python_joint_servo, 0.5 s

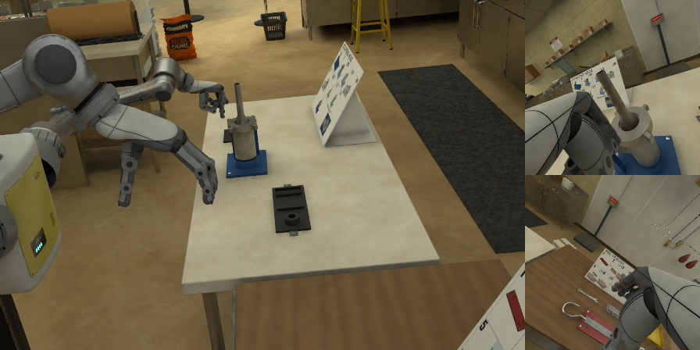R joints 0 134 28 98 123 -71 27, 523 -425 1390, 0 0 -100, 100 0 0, 104, tips 9 -10 133, 25 112 135, 7 113 135, -11 113 131. L joints -20 79 32 111 58 -62 46, 508 686 1081, 26 -2 -97, -84 -49 -21, 0, tips 22 -47 87, 19 -50 134, 6 -47 80, -11 -43 72. Torso joints 710. Base. Camera 695 -1200 1794, -4 89 -45, 100 -1 -10
right.servo_j([0.005, 2.338, 0.490, 1.714, 2.147, -1.232, 0.471])
right.gripper.move(0.104)
right.move_thumb(0.009, -0.010, 0.133)
right.move_index(0.025, 0.112, 0.135)
right.move_middle(0.007, 0.113, 0.135)
right.move_ring(-0.011, 0.113, 0.131)
left.servo_j([-0.354, 1.381, 0.554, 1.944, 1.019, -1.080, 0.804])
left.gripper.move(0.000)
left.move_thumb(0.022, -0.047, 0.087)
left.move_index(0.019, -0.050, 0.134)
left.move_middle(0.006, -0.047, 0.080)
left.move_ring(-0.011, -0.043, 0.072)
torso.move(0.710)
base.move(0.000, 0.000, 0.000)

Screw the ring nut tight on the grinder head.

left.servo_j([-0.274, 1.360, 0.463, 2.008, 0.797, -1.263, 1.268])
left.move_thumb(0.022, -0.048, 0.087)
left.move_index(0.018, -0.052, 0.135)
left.move_ring(-0.011, -0.043, 0.071)
